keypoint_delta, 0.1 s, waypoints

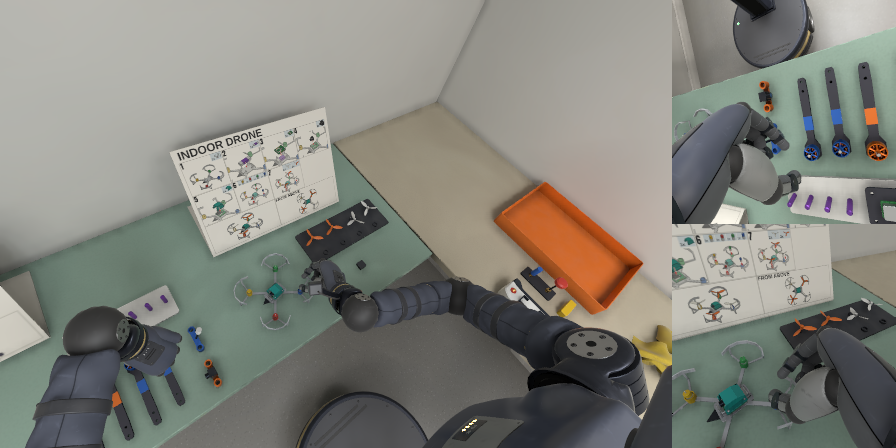R 46 771 332, -55 83 10, 14 -3 99, 6, tips 15 32 124, 15 62 125, 6 43 72, -10 41 63, -22 39 58. L -260 723 146, -44 82 37, -77 -55 31, 16, tips 15 -25 124, 15 -69 126, 7 -43 74, -10 -40 66, -21 -39 59. Base. Camera 845, 14 83 55, 99 -16 0

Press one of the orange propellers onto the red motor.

R500475510499500496501500504t500500500i500500500m500500502r500500502l500500500 L499501499498497503505502500t499500500i500500499m500501499r500499499l500500500 B500500501
